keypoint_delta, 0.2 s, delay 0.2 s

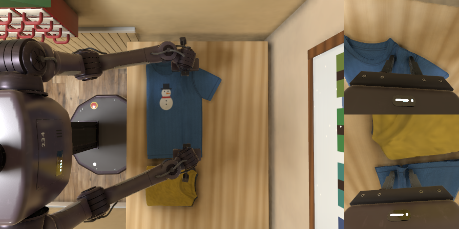R 34 1277 -130, 0 100 0, -100 0 -1, 39. L 27 1277 237, 0 100 0, 100 0 2, 41. Base. Camera 2092, -2 100 3, 100 2 0

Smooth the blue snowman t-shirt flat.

R496503500490500499505499499 L495502500492500499509500499 B500500500
